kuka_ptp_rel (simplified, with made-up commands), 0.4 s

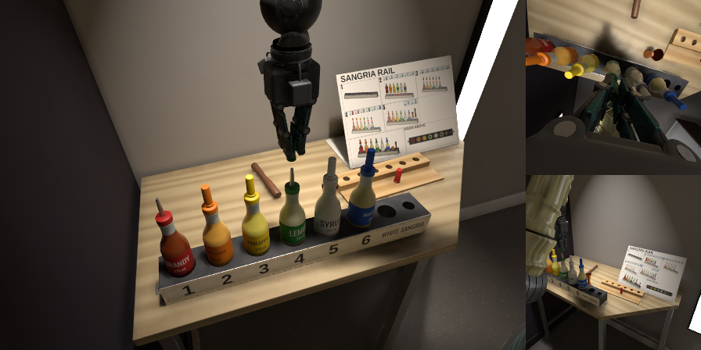R joints 153 11 34 117 -31 -49 66, 601 -21 316, 0 0 -100, -30 -95 0, 11. Torso joints 603. Camera 208 276 623, 68 -40 -61, -55 -84 -6

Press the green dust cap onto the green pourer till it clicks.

PTP_REL {A1 -0.66, A2 -1.32, A3 -0.50, A4 1.65, A5 -0.29, A6 2.96, A7 1.00}
GRIP(0.0)
